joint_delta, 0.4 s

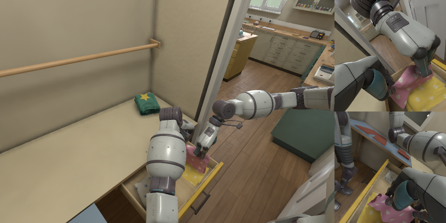R joints 30 61 -53 125 75 -54 -40, 378 -151 864, 0 1 -100, 4 100 1, 0, tips 22 45 154, 31 64 155, 6 64 155. L joints 37 13 -49 100 54 -79 -38, 501 -154 862, 0 -1 -100, 4 100 -1, 0, tips 23 -43 153, 30 -63 155, 7 -65 154. Torso joints 563. Base. Camera 226 414 1526, 46 -64 -61, -75 -65 12

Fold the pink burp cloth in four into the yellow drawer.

R495486493488486504498501t505541481i496471486m501486492 L492506499492501512486499t503462483i497526487m500512494 B500500500
